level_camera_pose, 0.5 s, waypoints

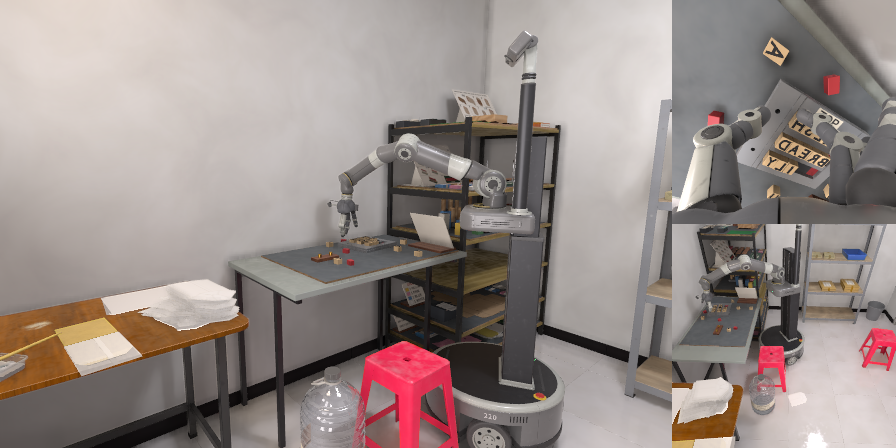R 44 396 2104, -6 99 8, 30 -6 95, 35, tips 0 -30 176, 30 124 157, 0 28 178, -30 122 159. Base. Camera 491, 0 17 99, 100 1 0
R511599776494599508530494595035t500500500i500500500m500500500r500500500 B500500500

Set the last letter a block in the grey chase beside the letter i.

R492603779495599514573494568035i500501499r500503497
